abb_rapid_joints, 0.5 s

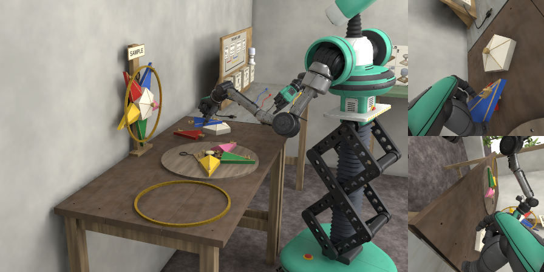R joints 38 56 -60 123 70 -39 -73, 410 -47 94, 61 22 -76, -35 94 -1, 45, tips 16 6 124, 15 88 126, 7 43 74, -10 40 66, -21 39 59. L joints 17 27 4 100 35 -69 -51, 561 347 100, 32 34 -88, -73 68 0, 34, tips 16 -12 125, 15 -77 125, 6 -45 63, -10 -43 56, -22 -42 51. Torso joints 297. Base. Camera -756 1873 720, 62 -72 -33, -76 -65 0
T_ROB_R: MoveAbsJ [38.4,56.2,-59.7,122.7,70.0,-38.7,-72.8], vmax, fine, tool0;
T_ROB_R: g_MoveTo 44.9;
T_ROB_R: Set_thumb [15.5,5.7,124.4];
T_ROB_R: Set_index [14.8,87.8,125.6];
T_ROB_R: Set_middle [6.6,43.4,73.7];
T_ROB_R: Set_ring [-9.5,39.8,65.5];
T_ROB_R: Set_little [-21.4,39.2,59.4];
T_ROB_L: MoveAbsJ [17.3,26.5,3.9,99.9,34.8,-68.9,-51.2], vmax, fine, tool0;
T_ROB_L: g_MoveTo 34.0;
T_ROB_L: Set_thumb [15.7,-12.0,124.6];
T_ROB_L: Set_index [15.2,-77.3,125.2];
T_ROB_L: Set_middle [6.3,-44.7,63.0];
T_ROB_L: Set_ring [-10.3,-42.9,56.3];
T_ROB_L: Set_little [-21.8,-41.6,51.2];
Set_torso [296.9];
Set_base [0.0,0.0,0.0];

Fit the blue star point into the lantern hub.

T_ROB_R: MoveAbsJ [38.3,56.2,-59.7,122.6,70.0,-38.6,-72.8], vmax, fine, tool0;
T_ROB_R: g_MoveTo 44.4;
T_ROB_R: Set_thumb [15.5,5.8,124.4];
T_ROB_R: Set_index [14.8,88.0,125.6];
T_ROB_R: Set_middle [6.6,43.4,73.8];
T_ROB_R: Set_ring [-9.5,39.8,65.6];
T_ROB_R: Set_little [-21.3,39.3,59.5];
T_ROB_L: MoveAbsJ [16.0,19.5,5.1,104.0,6.3,-73.3,-24.7], vmax, fine, tool0;
T_ROB_L: g_MoveTo 18.9;
T_ROB_L: Set_thumb [16.0,-24.2,123.4];
T_ROB_L: Set_index [16.3,-64.9,123.4];
T_ROB_L: Set_middle [6.3,-44.3,63.0];
T_ROB_L: Set_ring [-10.6,-42.4,55.8];
T_ROB_L: Set_little [-21.4,-41.5,51.1];
